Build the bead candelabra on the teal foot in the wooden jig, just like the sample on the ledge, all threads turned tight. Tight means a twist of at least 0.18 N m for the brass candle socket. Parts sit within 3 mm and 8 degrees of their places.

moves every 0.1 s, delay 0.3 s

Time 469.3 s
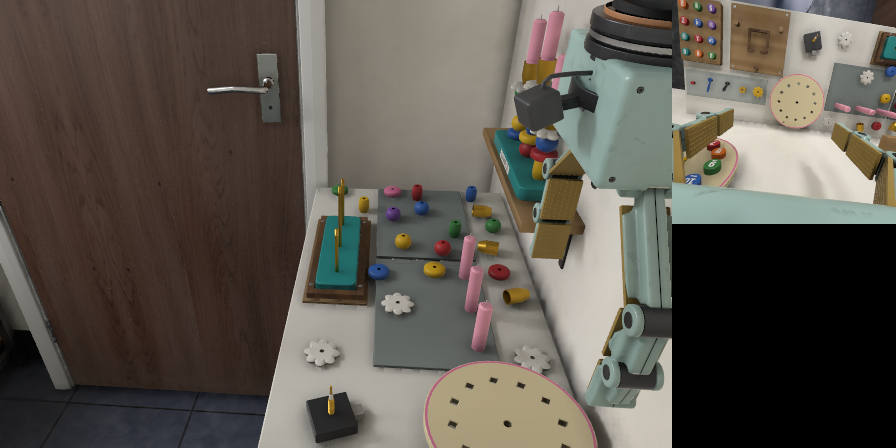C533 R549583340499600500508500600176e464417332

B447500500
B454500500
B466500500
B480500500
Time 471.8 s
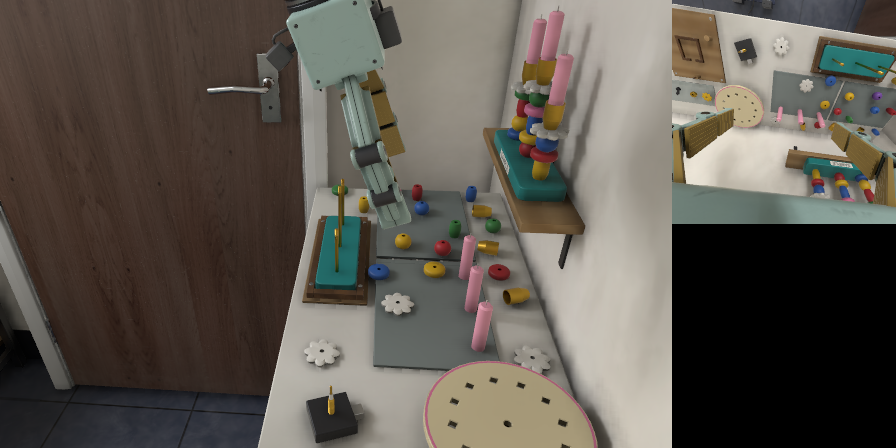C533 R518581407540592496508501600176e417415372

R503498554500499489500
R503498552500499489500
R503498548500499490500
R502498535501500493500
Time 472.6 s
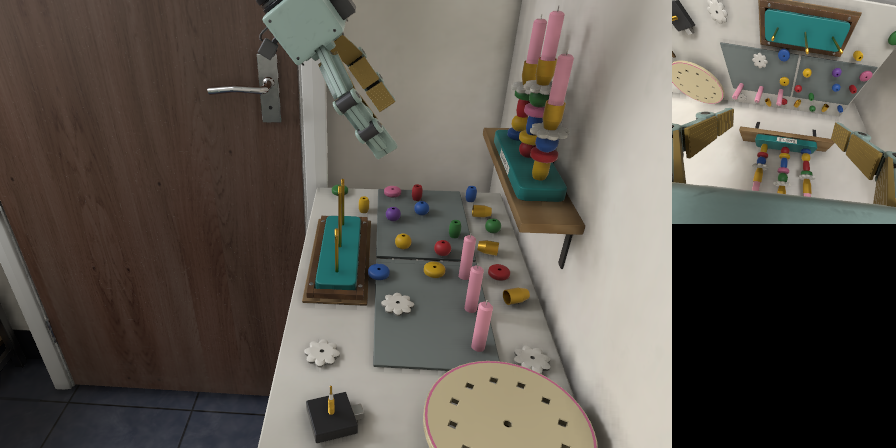C533 R519580445561579494508501600176e412423398

hold
hold
hold
hold
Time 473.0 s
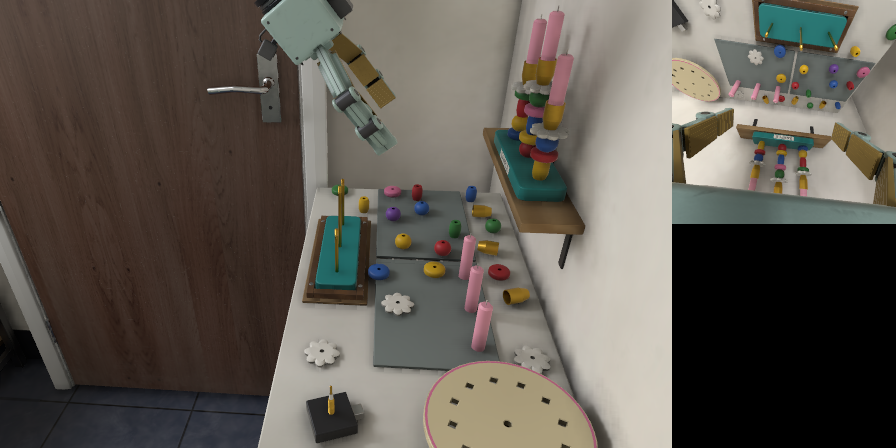C533 R520580446562579495508500600176e412423398

R501500499
hold
hold
hold
R500507498500500504500
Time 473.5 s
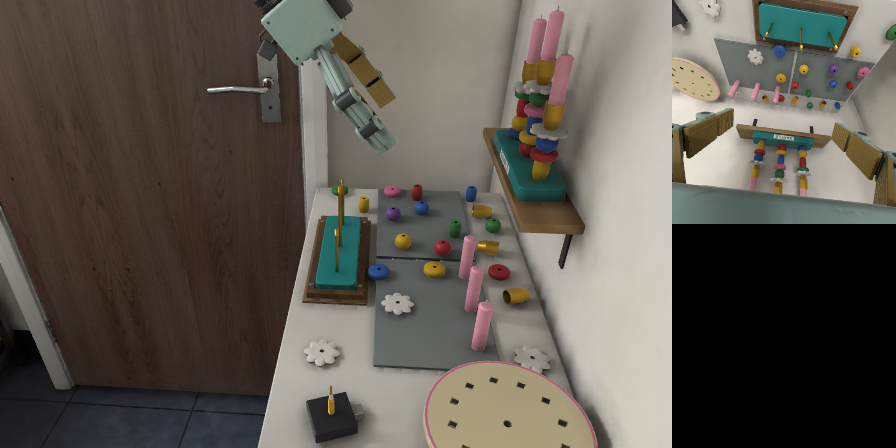C533 R520580445562579495508500600176e412423397

R499515496500500508460
R500526494501500511460
R499534494501500513460
R500539494502499515500
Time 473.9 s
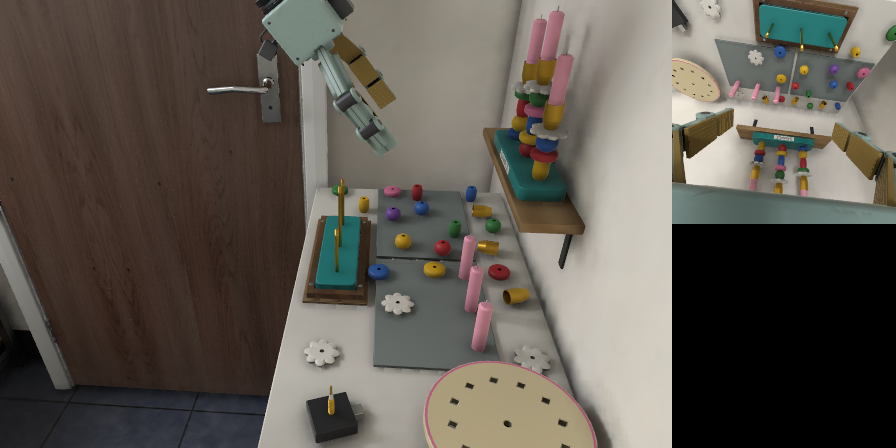C533 R520583445557582495508500600176e414424397

R499540494502499515500
R499540493503500515500
R499543493502500515500
R499544492502500516460
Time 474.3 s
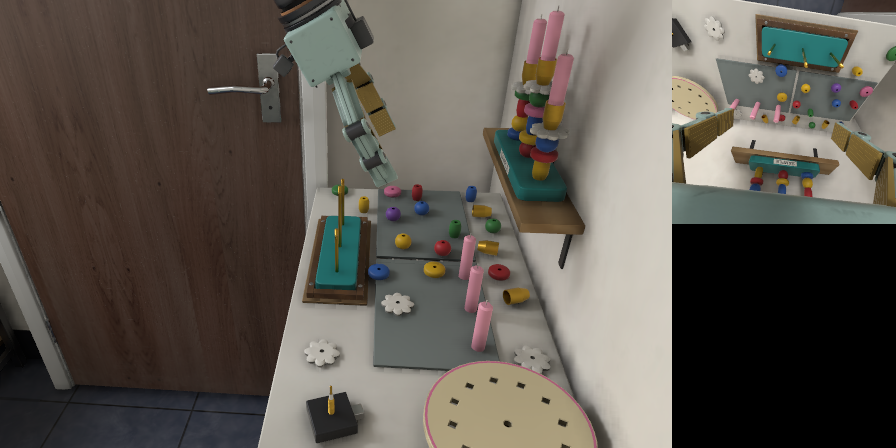C533 R519596442542590496508501600176e425432397

R499546492502500517460
R499547492503500517460
R499545493503500515460
R499539494502500512460
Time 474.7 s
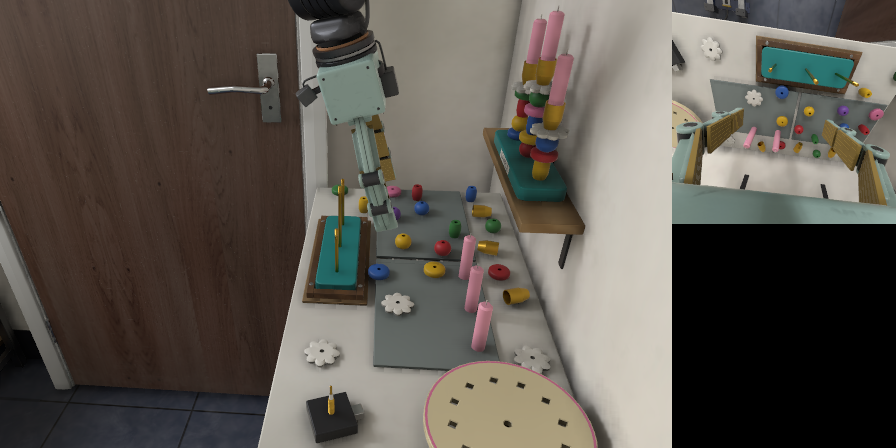C533 R519615439521598497508501600135e440445397

R499527496501500507460
R499516498501499503471
R499506499
hold
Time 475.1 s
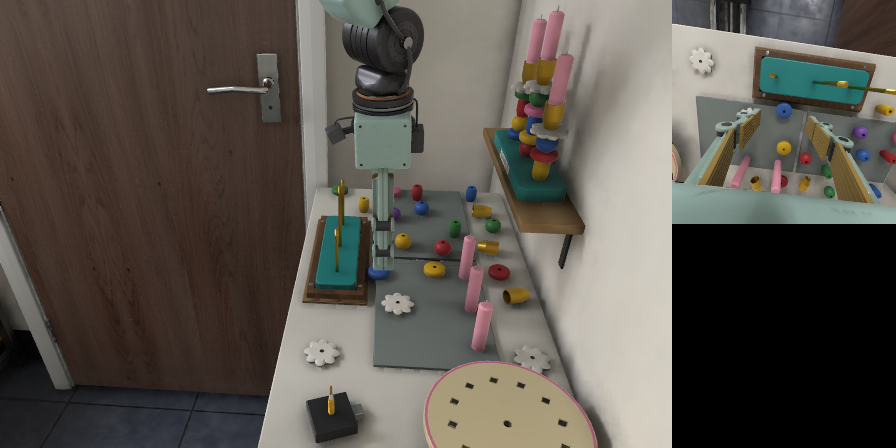C533 R519633437501600499508501600077e452460397

hold
hold
R500507501
R499514501
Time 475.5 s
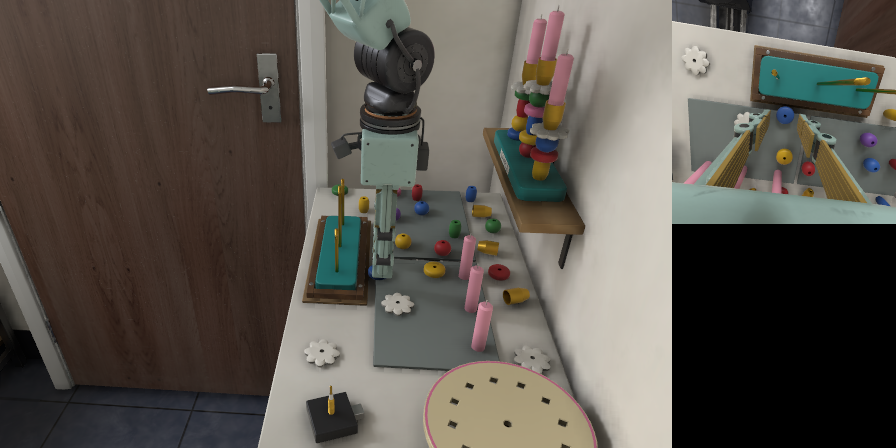C533 R519635436500600500507500600055e453461397

R499515501
R499509500
R500504500
hold
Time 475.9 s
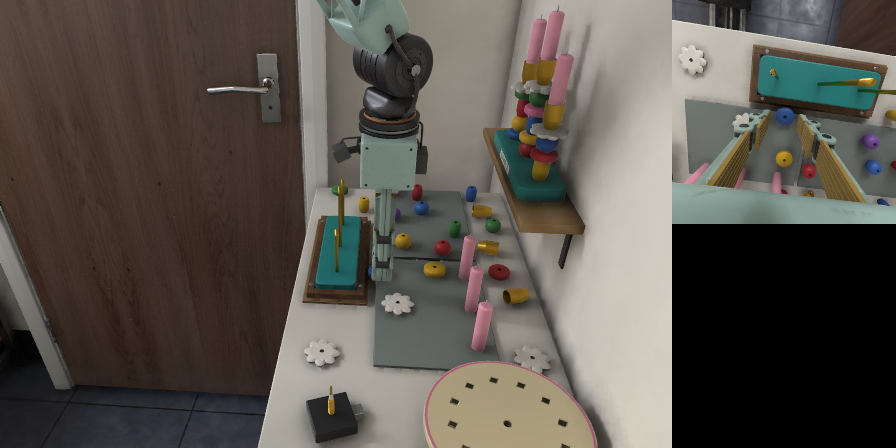C533 R518640436500600500507500600055e455464398

hold
R500499500500501500477
hold
hold
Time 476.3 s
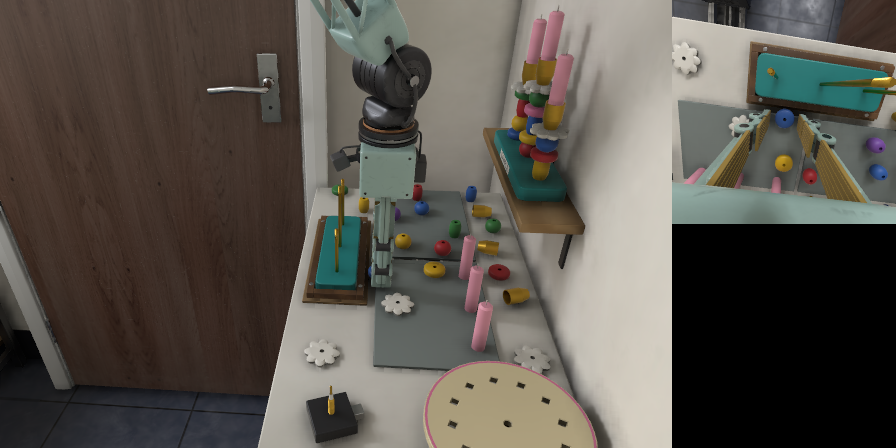C533 R518641436500600500507500600055e455464398

hold
hold
hold
R500500500500500500493
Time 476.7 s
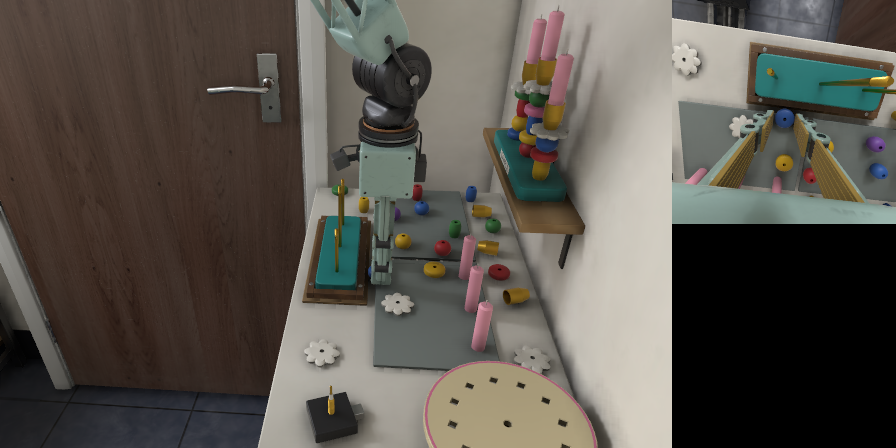C533 R518641436500600500508500600038e455464398

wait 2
R499484501
R498467503
R495454509
R494454516
R490453522
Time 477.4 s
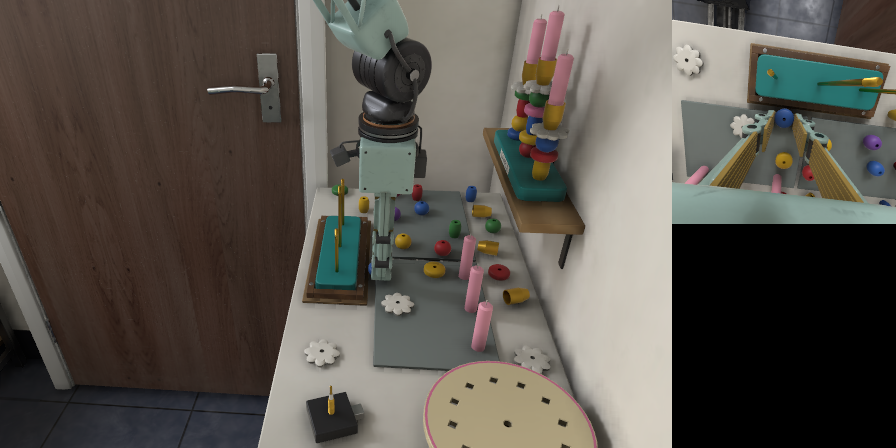C533 R518631437501600500508499600038e452459397

R488453525
R487459527
R487466528
R484475535
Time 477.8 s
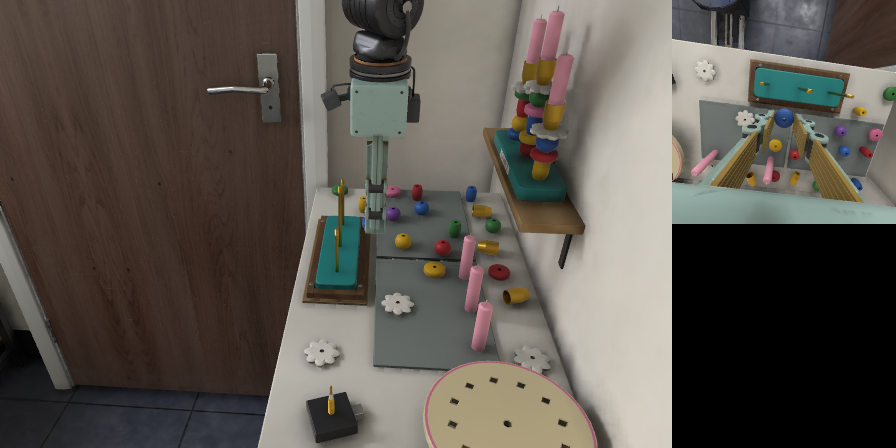C533 R514614445501600500508500600038e442448398

R482484541
R482499540
R485510533
R491516520
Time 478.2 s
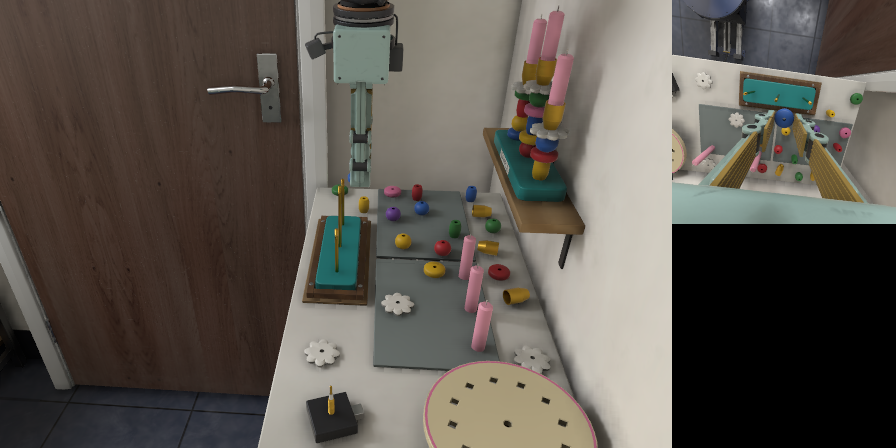C533 R507602460500600499508501600038e434444403

R496516508502499500500
R499511501
hold
hold
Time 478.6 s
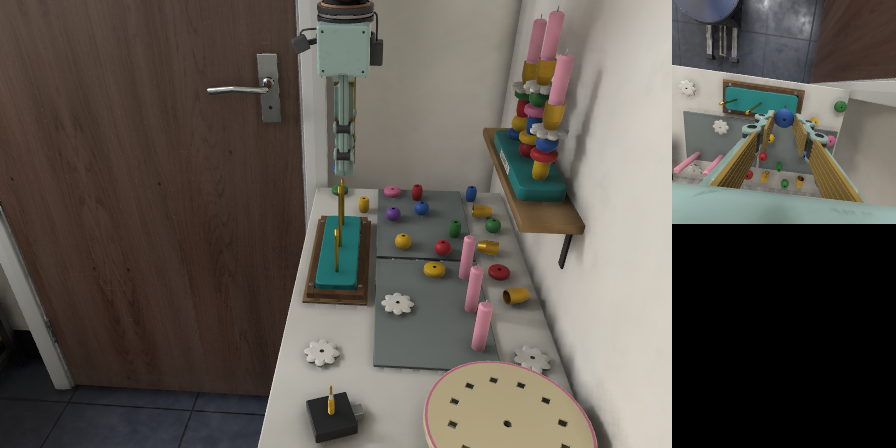C533 R503608469500600499507501600038e433448410

hold
hold
hold
R500505501
R500512501
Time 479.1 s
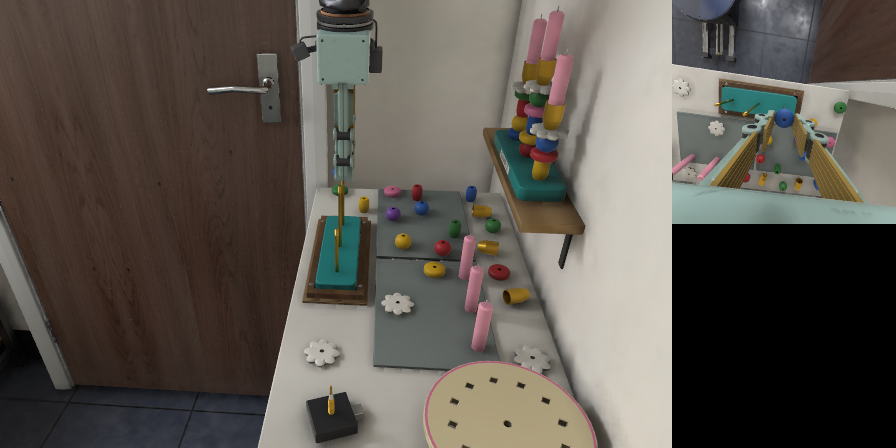C533 R503608469500600500507500600038e433448410

R501525500
R500536500
R500546500
R500547500
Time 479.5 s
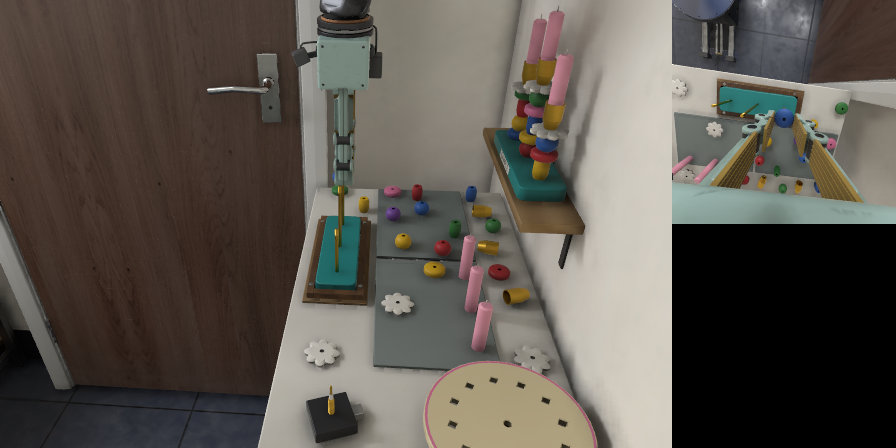C533 R503613470500600500507500600038e435452411

R500538500
R500526500
R500511500
R500504500
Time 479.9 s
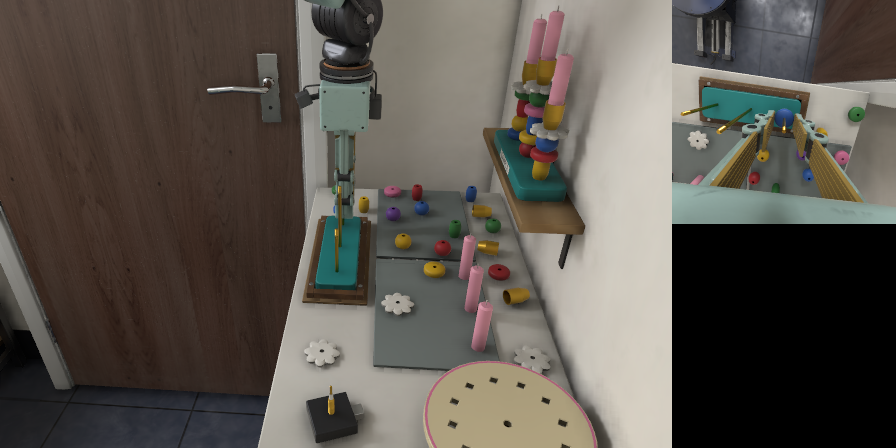C533 R503632470499600500507500600038e441463416

hold
hold
R500500500500500500511
hold
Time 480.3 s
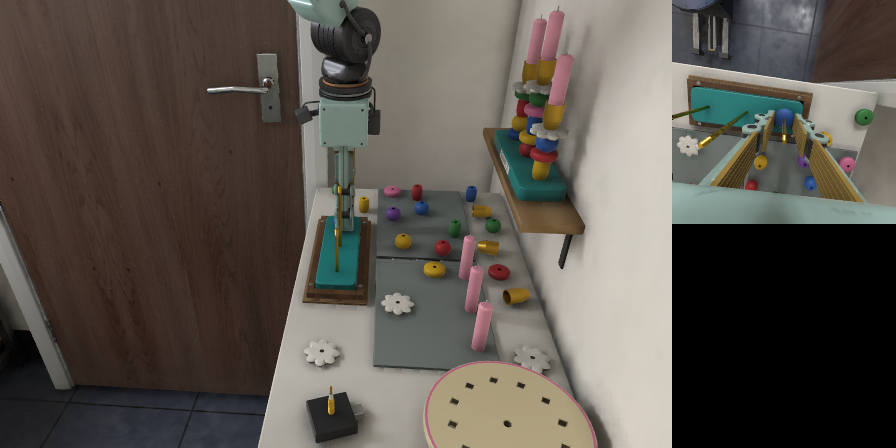C533 R503635470500600500507500600038e441464417

hold
hold
hold
hold
hold
